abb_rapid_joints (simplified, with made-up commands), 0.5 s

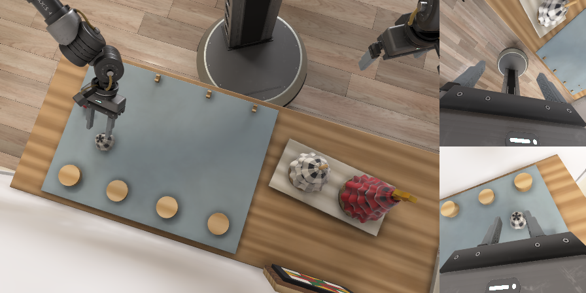R joints 57 97 -97 126 -17 -55 -53, 376 -605 117, 56 -43 -70, -61 -79 -1, 48. L joints 154 4 -138 111 -30 47 -166, 446 100 409, 0 0 -100, 0 -100 0, 110. Torso joints 811. Base. Camera 667 -325 1182, -15 4 -99, 23 97 0
T_ROB_R: MoveAbsJ [56.8,96.7,-96.9,126.3,-17.1,-54.5,-52.9], v10, fine, tool0;
T_ROB_R: g_MoveTo 48.4;
T_ROB_L: MoveAbsJ [153.7,4.4,-138.5,111.5,-30.2,46.6,-165.6], v10, fine, tool0;
T_ROB_L: g_MoveTo 110.0;
Set_torso [811.1];
Set_base [0.0,0.0,0.0];

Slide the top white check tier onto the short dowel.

T_ROB_R: MoveAbsJ [56.7,96.8,-96.6,126.1,-18.0,-54.6,-51.7], v10, fine, tool0;
T_ROB_L: MoveAbsJ [153.7,4.4,-138.4,111.5,-30.2,46.6,-165.5], v10, fine, tool0;
Set_base [0.1,0.0,0.0];
